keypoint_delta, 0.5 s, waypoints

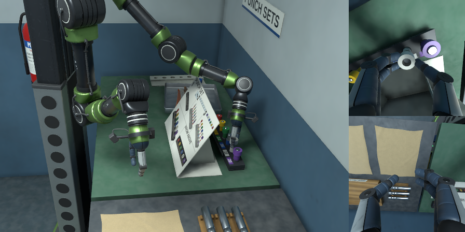R -78 700 840, 0 100 0, -29 0 96, 34, tips 0 -26 146, 12 25 147, -12 25 147. L 298 877 1258, -1 100 0, -30 -1 -95, 28, tips 0 23 145, 12 -22 146, -12 -21 146. Base. Camera 1798, 2 52 85, 100 -4 0

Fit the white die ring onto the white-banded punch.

R500500500501500495499500504t500500500i500500500m500500500 L500507500504501513495501485t500488496i500512496m500509497 B500500500
